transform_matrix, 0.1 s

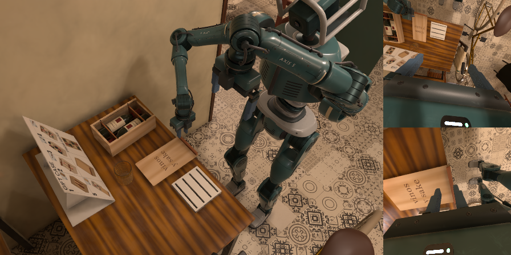R 371 -247 854, 1 0 -100, -100 -2 -1, 30. L 475 78 1420, 0 0 -100, 0 100 0, 110. Base. Camera 926 430 2025, -41 -46 -79, -77 64 4
right matrix: 0.019 -1.000 0.010 0.371 -1.000 -0.019 -0.001 -0.247 0.001 -0.010 -1.000 0.854; gripper: 0.030
left matrix: -1.000 0.000 0.000 0.475 0.000 1.000 0.000 0.078 0.000 0.000 -1.000 1.420; gripper: 0.110
base: 0.000 0.000 0.000

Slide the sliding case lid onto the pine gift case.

right matrix: 0.018 -1.000 0.007 0.360 -1.000 -0.018 0.002 -0.220 -0.001 -0.007 -1.000 0.834
